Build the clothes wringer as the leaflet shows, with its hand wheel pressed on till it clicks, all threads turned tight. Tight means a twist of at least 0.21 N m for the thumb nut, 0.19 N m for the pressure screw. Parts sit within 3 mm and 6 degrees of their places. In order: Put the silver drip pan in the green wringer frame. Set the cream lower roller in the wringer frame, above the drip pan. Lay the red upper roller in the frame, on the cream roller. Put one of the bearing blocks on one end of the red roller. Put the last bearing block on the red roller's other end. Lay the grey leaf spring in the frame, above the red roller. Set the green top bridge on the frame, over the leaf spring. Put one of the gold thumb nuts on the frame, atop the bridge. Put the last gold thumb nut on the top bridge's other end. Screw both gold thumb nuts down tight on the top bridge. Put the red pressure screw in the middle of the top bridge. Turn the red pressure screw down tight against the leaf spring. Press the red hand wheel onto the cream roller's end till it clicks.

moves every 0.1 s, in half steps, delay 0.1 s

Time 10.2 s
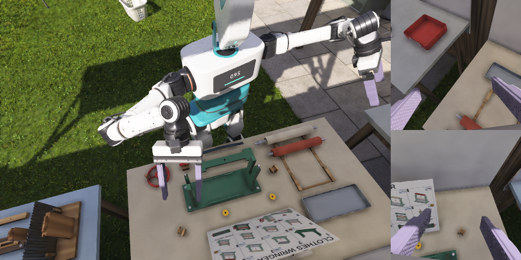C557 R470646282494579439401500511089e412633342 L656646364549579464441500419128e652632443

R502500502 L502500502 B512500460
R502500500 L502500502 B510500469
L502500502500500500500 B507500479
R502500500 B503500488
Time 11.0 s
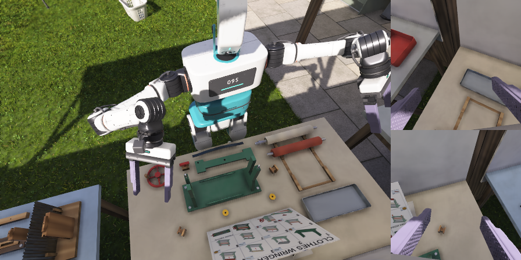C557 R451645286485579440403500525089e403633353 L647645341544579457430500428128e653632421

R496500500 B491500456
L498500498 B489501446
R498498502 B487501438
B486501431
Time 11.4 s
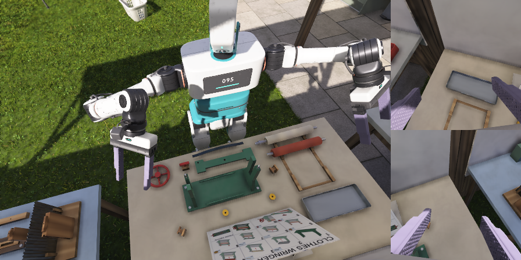C557 R430645301476579443408500539089e391633376 L631645327537579451421500439128e649632404

L498500498 B485501426
B485501424
R499500503 B484501423
B485501425
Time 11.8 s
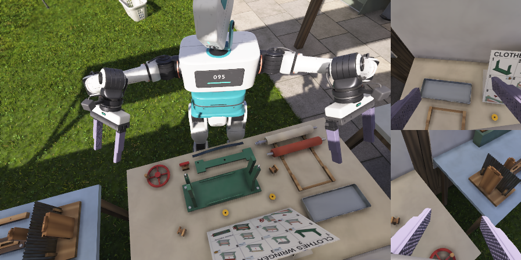C557 R405645326466579449417500556089e382633403 L607646312527579445410500456128e641632386

R500500500 B485501428
B486501433
B488501439
B490501448
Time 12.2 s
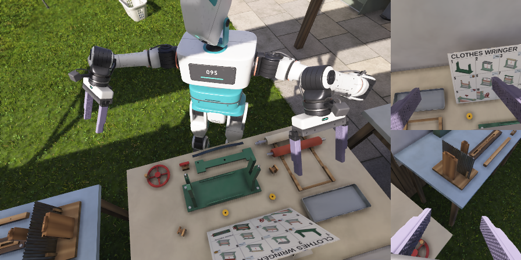C557 R382645363455579458433500574089e379633447 L575646300513579440402500479128e624632362

R502500499 L503500500 B492500459
B494500470
R501500499 B496500482
R502500496 L501500499 B498500493
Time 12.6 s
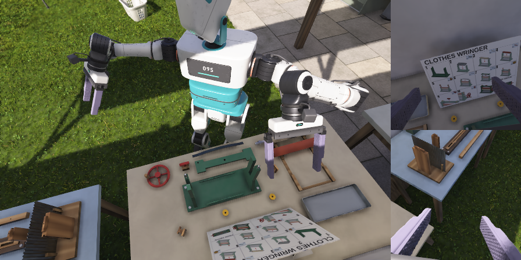C557 R374645382450579464442500581089e380633463 L559645298506579439400500490128e616632355

L504500499
hold
hold
R500500500 L499500501
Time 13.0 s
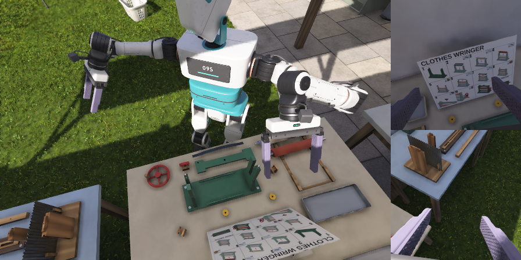C557 R374645382450579464442500582089e380633463 L559645297505579439400500491128e617632356

hold
hold
hold
E510502
E534505
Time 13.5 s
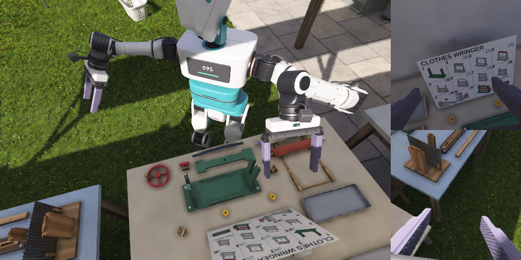C557 R374645382450579464442500582089e381633463 L559645298505579439400500491128e617632355

E568511
E599515
E619519
E622519
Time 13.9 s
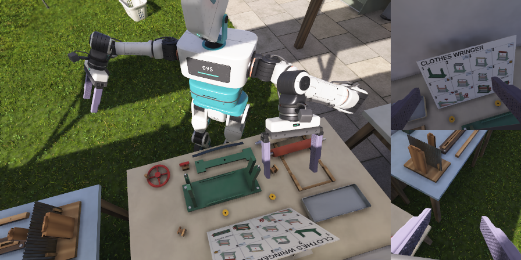C557 R374645382450579464442500582089e381633463 L559645298505579439400500491128e617632355

E608517
E579512
hold
hold
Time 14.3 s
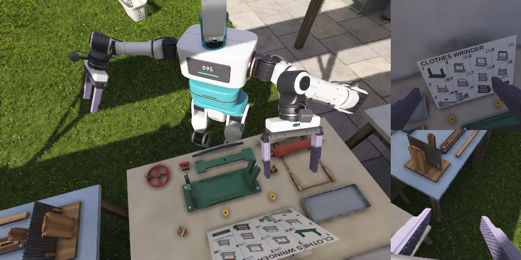C557 R374645382450579464442500582089e381633463 L559645298505579439400500491128e617632355

hold
hold
hold
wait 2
L524520500504508494500
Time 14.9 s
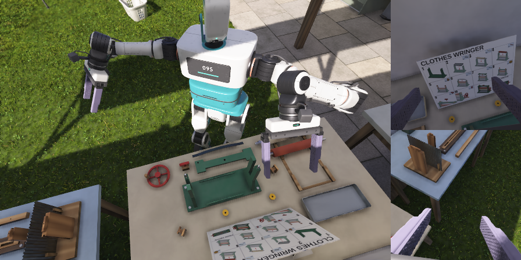C557 R374645382450579464442500582089e380633463 L559645298505579439400500491128e617632355

L550542499510516488500
L572558499514522486500
L582566500516526484500
L584568500518528482500
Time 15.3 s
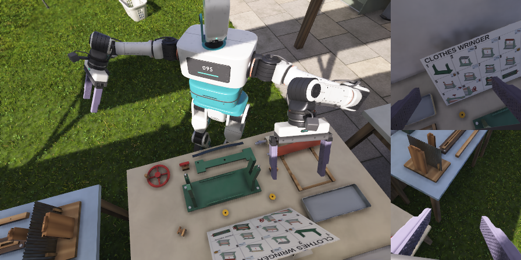C557 R374645382450579464442500582089e380633463 L570655298505583445400509504128e627637365

L584568500518530482500
L584570500516530484500
L586570500516530486500
L586568500516530486500
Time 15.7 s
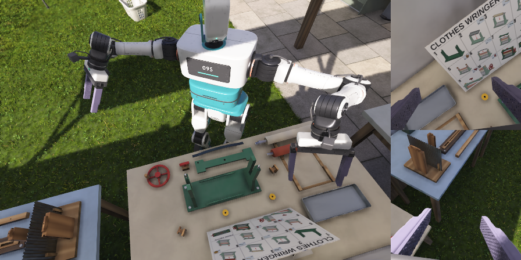C557 R374645382450579464442500582089e380633463 L589670297504589455406518528128e636641378

L586568500516530486500
L584568500516532488500
L584568500516532488500
L584568500516532490500
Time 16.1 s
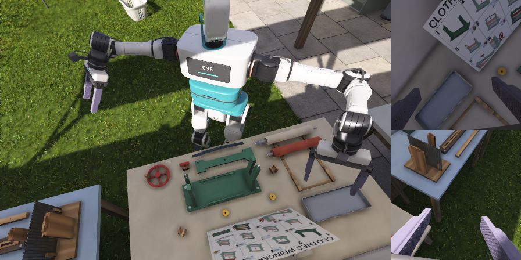C557 R374645382450579464442500582089e380633463 L607685297503594466417521552128e639641385

L584568500516532490500
L584568500516534490500
L584568500516534492500
L580572500516534494500
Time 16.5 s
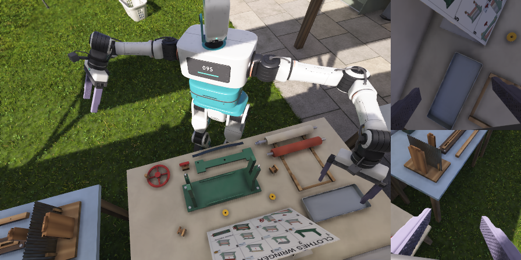C557 R374645382450579464442500582089e380633463 L626700297502597478434518573128e639641385

L578574500514534494500
L574578499514534494500
L570582501516534494500
L558588501516534496500
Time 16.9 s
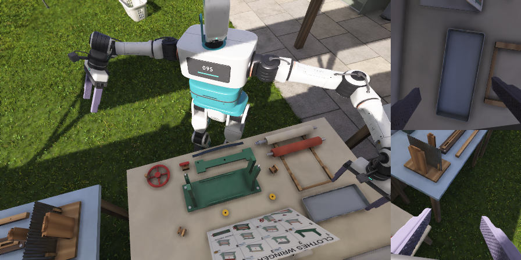C557 R374645382450579464442500582089e380633463 L643717297501599489455510589128e635643378

L548590501514532498500
L530580501510524498500
L514562502506516498500e475518465
L506534500502508498500
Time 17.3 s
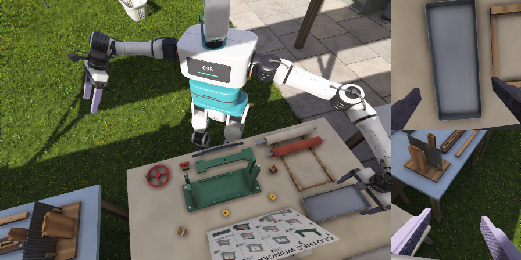C557 R374645382450579464442500582089e380633463 L651736298500600499475501597128e628649367

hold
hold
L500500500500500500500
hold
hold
